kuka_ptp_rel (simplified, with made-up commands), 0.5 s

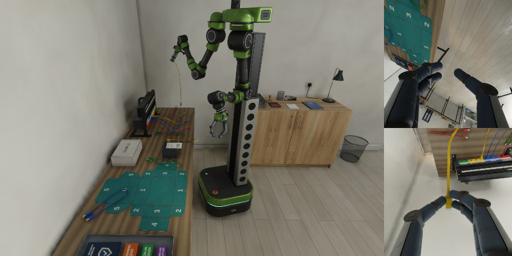R joints 57 23 128 -14 -104 -129, 375 -639 1337, 48 -13 -87, 28 96 0, 6, tips 0 -11 145, 12 11 147, -12 13 147. L joints 33 -23 128 -28 -111 -35, 281 427 1051, 33 34 -88, -94 6 -33, 22, tips 0 20 146, 12 -19 147, -12 -19 147. Torso joints 836. Base. Camera 706 1508 1706, -21 -86 -46, -97 24 -1

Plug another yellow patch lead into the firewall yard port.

R: PTP_REL {A1 -0.03, A2 0.07, A3 0.07, A4 -0.03, A5 -0.14, A6 -0.02}
R: GRIP(0.0)
L: GRIP(21.8)
